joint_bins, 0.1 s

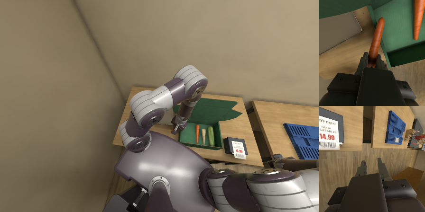R joints 48 10 41 115 0 -28 -89, 341 -501 256, 45 -49 -75, 50 -56 66, 34. L joints -31 28 37 113 0 4 19, 288 53 131, -4 3 -100, -19 -98 -2, 25. Torso joints 847. Base. Camera 0 31 887, 44 26 -86, 50 -87 0

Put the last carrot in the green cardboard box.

128 129 129 127 128 127 128 93 119 136 122 116 124 135 162 47 130 128 128 128
